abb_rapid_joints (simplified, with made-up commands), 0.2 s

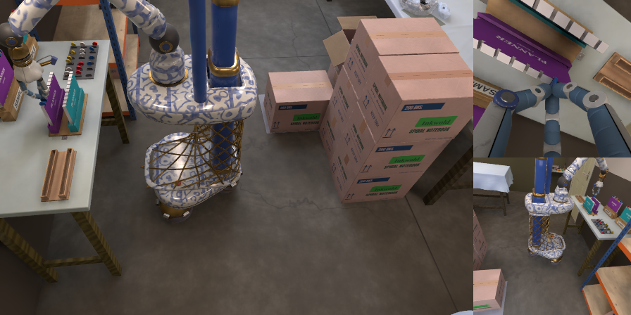R joints -7 29 11 97 -7 55 -69, 519 128 942, 0 -1 -100, 0 100 -1, 2, tips 0 -9 146, 8 4 147, -7 4 147. Torso joints 514. Base. Camera -18 1177 1915, -12 -58 -80, -99 12 6
MoveAbsJ [-7.2,29.1,11.4,96.9,-7.2,54.9,-68.5], v10, fine, tool0;
g_MoveTo 1.7;
Set_thumb [0.0,-9.2,146.3];
Set_index [7.7,4.3,146.6];
Set_middle [-7.3,4.4,146.7];
Set_torso [513.9];
Set_base [0.0,0.0,0.0];

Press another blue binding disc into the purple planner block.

g_MoveTo 0.0;
Set_thumb [0.0,-5.2,146.2];
Set_index [3.7,2.3,146.6];
Set_middle [-4.2,1.9,146.6];
Set_base [-0.1,0.0,0.0];
